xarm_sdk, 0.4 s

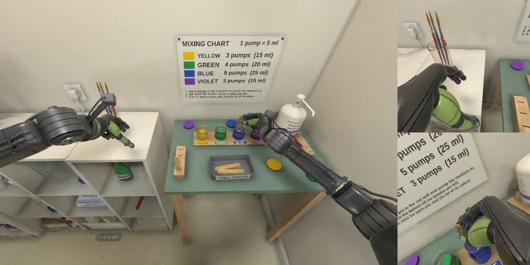R 681 -196 119, 58 70 -42, 79 -61 7, 0, tips 14 41 124, 23 53 125, 6 53 125, -10 43 55, -22 42 50. L 500 246 194, 23 -40 -89, -86 -51 0, 80, tips 15 1 124, 24 -94 125, 6 -94 125, -10 -40 66, -21 -39 60. Base. Head 0 43. Camera 107 1 578, 73 0 -68, 0 -100 0
right.set_servo_cartesian([681.0, -196.1, 119.4, 170.5, -65.0, 61.0])
right.set_gripper_position(0)
right.move_thumb(14.5, 41.0, 123.9)
right.move_index(23.3, 52.9, 124.9)
right.move_middle(5.6, 52.7, 125.3)
right.move_ring(-10.4, 43.3, 55.4)
right.move_little(-22.0, 42.0, 50.5)
left.set_servo_cartesian([500.2, 246.0, 193.6, 179.8, -27.7, -59.4])
left.set_gripper_position(704)
left.move_thumb(15.0, 0.5, 124.4)
left.move_index(24.2, -93.9, 125.1)
left.move_middle(6.4, -94.2, 125.5)
left.move_ring(-10.0, -40.2, 66.0)
left.move_little(-21.3, -38.9, 59.6)
base.move(0.0, 0.0, 0.0)
head.move(0.1, 43.0)

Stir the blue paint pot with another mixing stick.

right.set_servo_cartesian([674.1, -211.7, 119.3, 170.4, -65.0, 60.9])
right.move_thumb(15.4, 53.9, 119.0)
right.move_index(22.1, 47.3, 122.7)
right.move_middle(5.7, 45.8, 121.7)
right.move_ring(-10.6, 43.6, 55.2)
right.move_little(-21.3, 41.1, 51.1)
left.set_servo_cartesian([499.2, 245.7, 194.3, 179.8, -27.8, -59.4])
left.set_gripper_position(706)
left.move_thumb(15.1, 1.0, 124.3)
left.move_index(24.2, -94.0, 125.1)
left.move_middle(6.4, -94.3, 125.5)
left.move_ring(-10.0, -40.3, 65.8)
left.move_little(-20.9, -38.9, 59.1)
base.move(0.0, 0.1, 0.0)
